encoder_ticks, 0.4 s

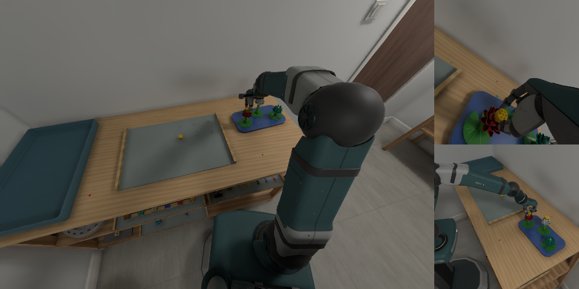R joints -6 18 100 25 0, 641 81 124, 0 0 -100, 99 11 0, 7, tips 7 32 124, 22 62 125, 6 45 70. Torso joints 492. Camera 14 180 616, 60 6 -80, 10 -99 0
1975,2256,3182,2334,2049,7,7,32,124,22,62,125,6,45,70,492

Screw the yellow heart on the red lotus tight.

1975,2255,3182,2335,2048,10,2,30,124,28,63,125,6,45,69,492
